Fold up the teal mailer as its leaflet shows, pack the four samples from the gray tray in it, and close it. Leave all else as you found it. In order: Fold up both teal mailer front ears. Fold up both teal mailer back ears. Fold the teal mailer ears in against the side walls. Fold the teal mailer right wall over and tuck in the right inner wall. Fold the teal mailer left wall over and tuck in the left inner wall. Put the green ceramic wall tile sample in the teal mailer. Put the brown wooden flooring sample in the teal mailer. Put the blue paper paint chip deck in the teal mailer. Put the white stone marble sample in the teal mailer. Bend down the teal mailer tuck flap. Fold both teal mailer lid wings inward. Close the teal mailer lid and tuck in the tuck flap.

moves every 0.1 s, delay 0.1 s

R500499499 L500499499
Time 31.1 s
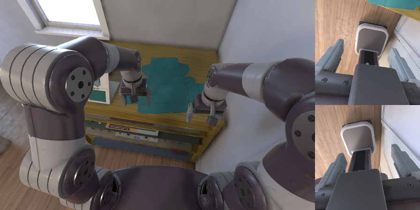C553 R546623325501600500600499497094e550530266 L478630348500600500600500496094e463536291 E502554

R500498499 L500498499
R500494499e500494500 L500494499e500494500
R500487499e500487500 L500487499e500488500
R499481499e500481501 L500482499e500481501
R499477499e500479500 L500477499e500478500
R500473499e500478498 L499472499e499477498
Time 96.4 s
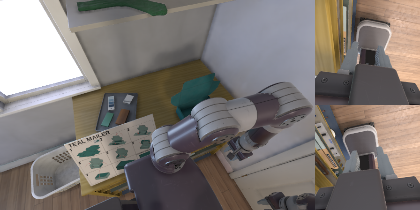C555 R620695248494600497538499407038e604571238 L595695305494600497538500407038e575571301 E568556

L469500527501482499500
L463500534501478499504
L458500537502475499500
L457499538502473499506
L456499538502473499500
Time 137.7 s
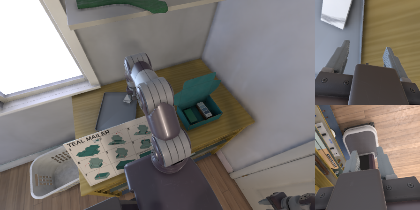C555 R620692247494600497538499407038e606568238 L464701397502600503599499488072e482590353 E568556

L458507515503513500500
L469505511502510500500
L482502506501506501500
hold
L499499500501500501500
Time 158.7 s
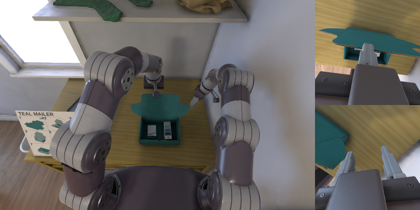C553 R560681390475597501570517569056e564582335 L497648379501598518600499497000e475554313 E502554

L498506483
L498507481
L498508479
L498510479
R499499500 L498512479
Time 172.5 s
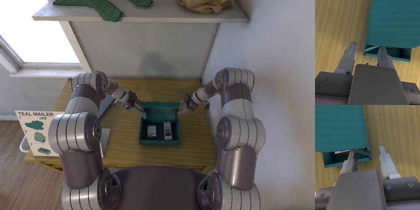C553 R535679376441581502502500600046e561579332 L476679376558581499498501400046e448583329 E502554

R525473502495508490500 L475469497496493512500
R516479510490517492500 L486469496493484512500
R507486516487525494490 L497471495490477511490
R503488519487530494500 L502471494488473511500
R500489519487531495483 L505472493488471511487
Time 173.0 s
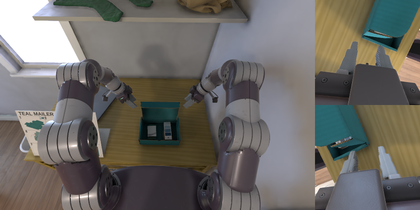C553 R544668382456590503536514592039e561570329 L468663374539592502529489405039e450565320 E502554

R496490516487532496500 L508474491488470510500
R491492511486531497490 L513480489488469509491
R484495506486531498500 L520487487489468507500
R477499500486530499493 L527495486490468506493
R471501496486530499500 L533500485491466505500
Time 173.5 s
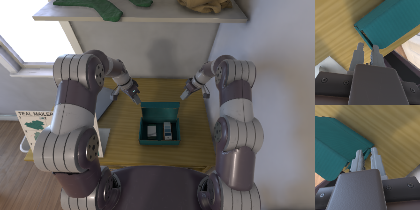C553 R537665388464593503580530553011e555570330 L476655369524597500577481439011e459555314 E502554

R469502494486530499500 L536502484492466504500
R469502493488530500500 L536503482492466503500
R473502494490526500496 L531503484493470503495
R479501495492520500500 L524502488495476502500
R487501497495513500495 L516501492497485501495
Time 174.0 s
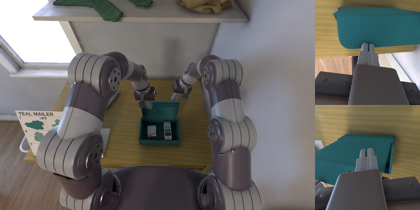C553 R524667386466594501594534507003e547570330 L492656363518598500598483487001e468554311 E502554

R494500498 L507500496498493500500
hold
R500499499500500500500
hold
L500499499
hold
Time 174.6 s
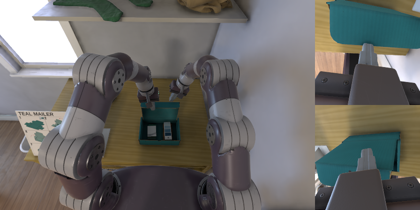C553 R522667385466594501594534498000e545570330 L495656361517599499598483497000e470554311 E502554

R498499493 L500503497
R494499485500499500500 L499510492501499500500
R492500477 L499516485
R494502472 L499520477
R497504470 L499521472
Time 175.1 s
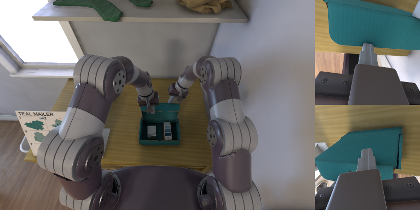C553 R519667379466594501594534499000e544567327 L495661357517599500599483498000e471554311 E502554

R499506470 L499523469
R500508471 L499526470
R500512471 L499530473
R500514472 L499532477
R500516473e498499501 L499534480e503511503
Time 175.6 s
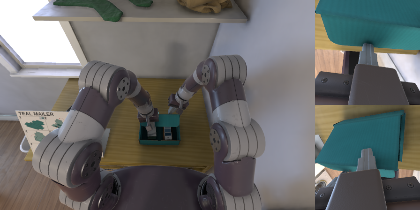C553 R519672364466594501594534499000e543562323 L495675343517599500599483498000e473558309 E502554

R500518475e499500502 L499533484e505524506
R500520477 L500534488
R500521480 L500532492
R500519484500500499500 L500526494
R500514488 L500518496
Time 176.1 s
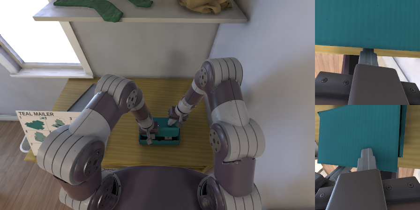C553 R519684353465594501594535499000e542565324 L494694336517599500599483498000e476572313 E502554

R500506494 L500508498
hold
hold
R500504496 L500504499
R500509494 L499510497
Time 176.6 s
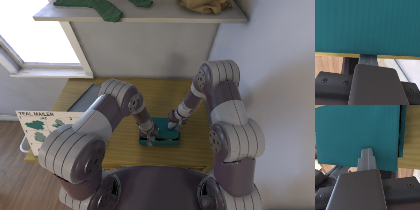C553 R519685351466594501594534499000e542566324 L495697336517599500599483498000e476574313 E502554

R500511492 L499513497
R499511492 L498511496
R498511492 L494503494
R496511492 L487492491
R495511492499500498500 L480486489
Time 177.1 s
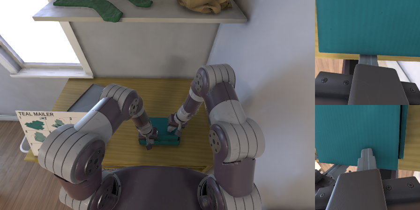C553 R518692348465594501594535499000e540572325 L491700333517599500599483498000e474577311 E502554

R494512491499500496500 L475485489500499501510
R495514491500500491500 L467485492500499503507
R497516490500499487500 L462485496500500505512
R498516490500500485500 L460486498499500506500
R498515492500500487500 L462486499499500506514
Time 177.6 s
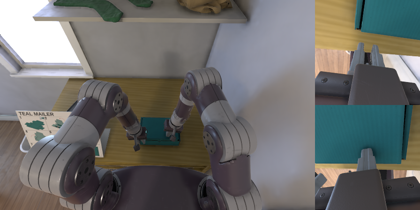C553 R516699344479598500598521499000e534575326 L477693330513599500599487499017e467571309 E502554

R499513495500500492500 L468487500496501503500
R500511498 L474487501493501501540
R500509499 L478488502492501501500
R500509499 L481490502492501501500
R500510499 L488494501
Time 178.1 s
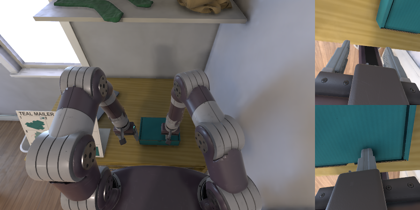C553 R516704343489599501599511499000e527578329 L463687331510599491599489498070e458564314 E502554

L495498501498500500500
hold
hold
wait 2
L501500502
L501500503
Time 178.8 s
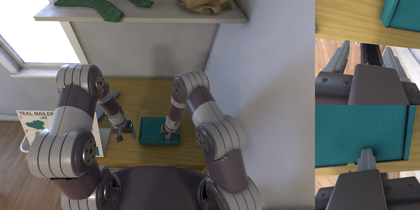C553 R516704344489599502599511499000e527579329 L461686332510599488599489498070e455563316 E502554

hold
hold
hold
R500499499
R502489498
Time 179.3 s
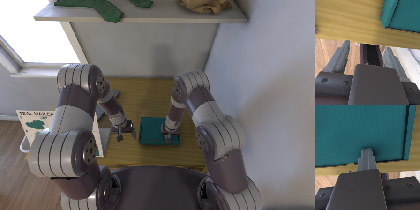C553 R516704343489599501599511499000e527578328 L461686332510599488599489498070e455563316 E502554

R512479495498500500500
R525475490497500500514
R538476484496500500500
R546478481495499501535
R548480481494499501500
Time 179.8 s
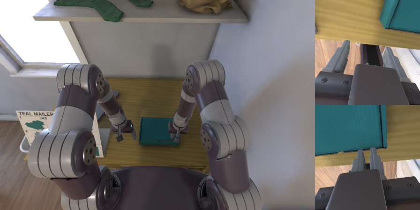C553 R527693339489599496599511499028e534569327 L461686332511599488599489498070e456563315 E502554

R547482482494500500533
R539485484495500499500
R528489487
R516494492498499499500
hold
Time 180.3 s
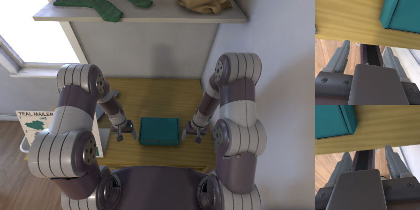C553 R547685332489599489599511499070e552560324 L461686332510599488599489498070e455563315 E502554

hold
R500499499
hold
hold
hold
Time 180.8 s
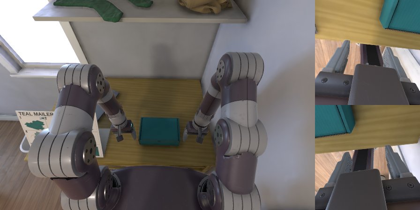C553 R548685331490599488599510499070e553560324 L461686332510599488599489498070e455563315 E502554

hold
hold
hold
hold
hold
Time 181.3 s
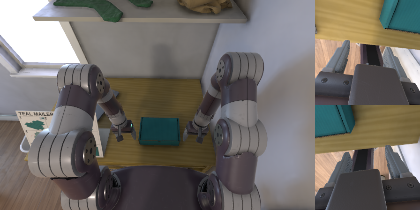C553 R548685331490599488599510499070e553560324 L461686332510599488599489498070e455563315 E502554

hold
hold
hold
hold
hold
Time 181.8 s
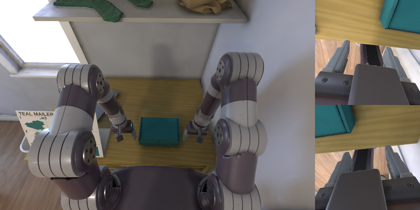C553 R548685331490599488599510499070e553560324 L461686332510599488599489498070e455563315 E502554

done
